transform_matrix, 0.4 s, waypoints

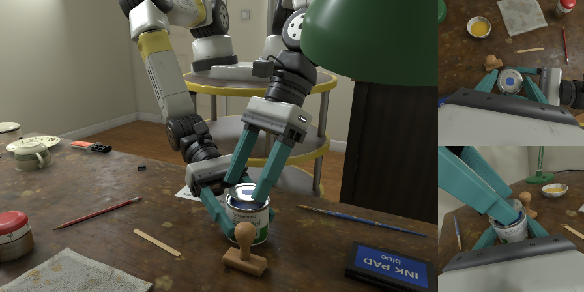R 696 292 751, 46 81 -36, 87 -50 0, 71. L 697 286 817, 45 -22 -87, -50 -87 -4, 69. Camera 1128 484 1057, -81 -47 -34, -50 87 -1
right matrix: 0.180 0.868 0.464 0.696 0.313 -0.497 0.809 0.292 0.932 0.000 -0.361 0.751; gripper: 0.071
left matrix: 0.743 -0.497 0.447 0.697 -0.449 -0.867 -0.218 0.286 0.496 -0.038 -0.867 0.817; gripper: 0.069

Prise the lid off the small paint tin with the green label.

right matrix: 0.188 0.867 0.463 0.695 0.331 -0.499 0.801 0.291 0.925 0.003 -0.380 0.741; gripper: 0.061
left matrix: 0.733 -0.502 0.460 0.697 -0.467 -0.862 -0.196 0.286 0.495 -0.072 -0.866 0.829; gripper: 0.059
